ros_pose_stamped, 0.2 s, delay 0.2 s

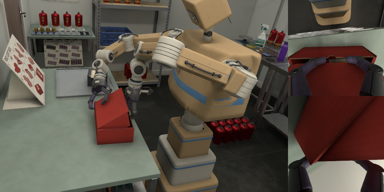R 496 -60 82, 16 84 -51, -57 51 65, 49, tips 0 -33 131, 0 32 130. L 360 18 79, 8 0 -100, 6 100 0, 48, tips 0 33 130, 0 -32 131. Base. Camera 631 918 685, -30 -83 -47, -95 29 10
right_pose: {position: {x: 0.4964, y: -0.0602, z: 0.0820}, orientation: {x: -0.225, y: 0.840, z: 0.444, w: 0.217}}
right_gripper: {position: 0.0488}
right_thumb: {thumb_x: 0.0000, thumb_y: -0.0329, thumb_z: 0.1306}
right_index: {index_x: 0.0000, index_y: 0.0325, index_z: 0.1303}
left_pose: {position: {x: 0.3603, y: 0.0181, z: 0.0790}, orientation: {x: 0.028, y: 0.999, z: 0.000, w: 0.042}}
left_gripper: {position: 0.0476}
left_thumb: {thumb_x: 0.0000, thumb_y: 0.0325, thumb_z: 0.1305}
left_index: {index_x: 0.0000, index_y: -0.0317, index_z: 0.1306}
base: {forward: 0.0000, left: 0.0000, turn_left: 0.000}

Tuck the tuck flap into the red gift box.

right_pose: {position: {x: 0.4961, y: -0.0603, z: 0.0728}, orientation: {x: -0.225, y: 0.840, z: 0.444, w: 0.216}}
right_gripper: {position: 0.0460}
right_thumb: {thumb_x: 0.0000, thumb_y: -0.0299, thumb_z: 0.1314}
right_index: {index_x: 0.0000, index_y: 0.0320, index_z: 0.1306}
left_pose: {position: {x: 0.3608, y: 0.0177, z: 0.0802}, orientation: {x: 0.027, y: 0.999, z: -0.001, w: 0.042}}
left_gripper: {position: 0.0491}
left_thumb: {thumb_x: 0.0000, thumb_y: 0.0325, thumb_z: 0.1307}
left_index: {index_x: 0.0000, index_y: -0.0336, index_z: 0.1306}
